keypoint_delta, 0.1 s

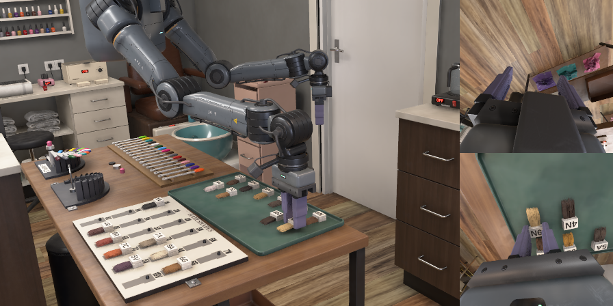R 110 486 1030, 0 100 0, -50 0 86, 25. L 294 456 1810, 0 100 0, -14 0 -99, 94. Base. Camera 511, -2 30 95, 100 7 0

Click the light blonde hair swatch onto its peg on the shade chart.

R485482503488500520513500479 B500500500
